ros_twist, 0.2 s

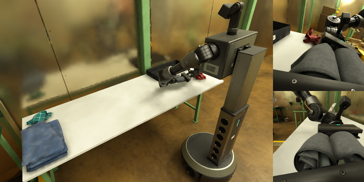R 473 23 108, 4 100 -5, 97 -3 24, 4. L 527 -13 110, -3 -100 -5, -100 3 1, 0. Base. Camera -567 1183 964, 72 -43 -54, -55 -83 -7

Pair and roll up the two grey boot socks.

right_twist: {linear: {x: 0.000, y: 0.000, z: 0.000}, angular: {x: 0.00, y: 0.00, z: 0.00}}
right_gripper: {position: 0.000}
left_twist: {linear: {x: -0.017, y: 0.003, z: 0.072}, angular: {x: 0.00, y: 0.00, z: 0.00}}
left_gripper: {position: 0.000}
cmd_vel: {linear: {x: 0.000, y: 0.000}, angular: {z: 0.00}}
